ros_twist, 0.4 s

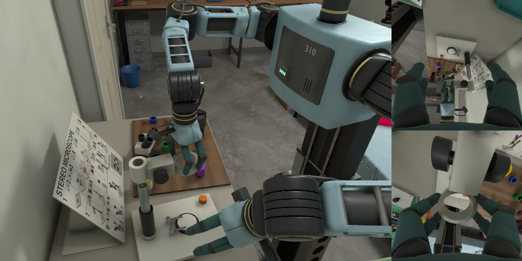R 434 16 290, -2 0 -100, 17 -99 0, 54, tips 20 -34 130, 19 36 131, -19 35 131, -19 -33 131. L 444 275 347, 6 -54 -84, 99 12 0, 112, tips 19 66 131, 19 -66 131, -19 -66 131, -19 66 131. Base. Camera 623 567 811, -29 -75 -59, -93 36 1

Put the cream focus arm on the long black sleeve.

right_twist: {linear: {x: 0.001, y: 0.001, z: -0.009}, angular: {x: 0.00, y: -0.01, z: 0.01}}
right_gripper: {position: 0.039}
right_thumb: {thumb_x: -0.002, thumb_y: -0.001, thumb_z: 0.004}
right_index: {index_x: 0.003, index_y: -0.001, index_z: 0.002}
right_middle: {middle_x: 0.003, middle_y: -0.001, middle_z: 0.000}
right_ring: {ring_x: 0.003, ring_y: 0.001, ring_z: 0.002}
left_twist: {linear: {x: 0.000, y: -0.001, z: 0.000}, angular: {x: 0.00, y: 0.00, z: 0.00}}
left_gripper: {position: 0.112}
left_thumb: {thumb_x: 0.000, thumb_y: 0.000, thumb_z: 0.000}
left_index: {index_x: 0.000, index_y: 0.000, index_z: 0.000}
left_middle: {middle_x: 0.000, middle_y: 0.000, middle_z: 0.000}
left_ring: {ring_x: 0.000, ring_y: 0.000, ring_z: 0.000}
cmd_vel: {linear: {x: 0.000, y: 0.000}, angular: {z: 0.000}}
